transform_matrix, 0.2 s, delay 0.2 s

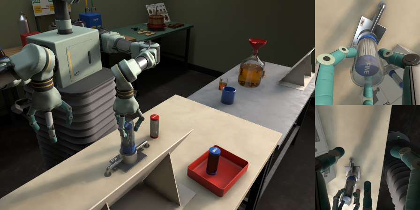R 314 -378 241, 0 0 -100, -77 64 0, 99, tips 0 -58 147, 50 29 146, -50 29 147. L 455 -158 153, 1 0 -100, 72 69 1, 48, tips 0 32 146, 29 -15 146, -28 -14 145. Base. Camera 935 -820 724, -41 77 -49, 88 48 2
right matrix: -0.643 -0.765 0.001 0.314 -0.765 0.643 0.002 -0.378 -0.002 0.001 -1.000 0.241; gripper: 0.099; thumb: 0.000 -0.058 0.147; index: 0.050 0.029 0.146; middle: -0.050 0.029 0.147
left matrix: -0.695 0.719 0.006 0.455 0.719 0.695 0.002 -0.158 -0.003 0.006 -1.000 0.153; gripper: 0.048; thumb: 0.000 0.032 0.146; index: 0.029 -0.015 0.146; middle: -0.028 -0.014 0.145
base: 0.000 0.000 0.000

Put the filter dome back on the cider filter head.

right matrix: -0.643 -0.766 0.000 0.314 -0.766 0.643 0.002 -0.378 -0.002 0.001 -1.000 0.241; gripper: 0.100; index: 0.051 0.029 0.147
left matrix: 0.291 0.957 0.005 0.455 0.957 -0.291 0.002 -0.157 0.003 0.005 -1.000 0.150; gripper: 0.033; thumb: 0.001 0.005 0.134; index: -0.003 0.007 0.127; middle: 0.000 0.003 0.129
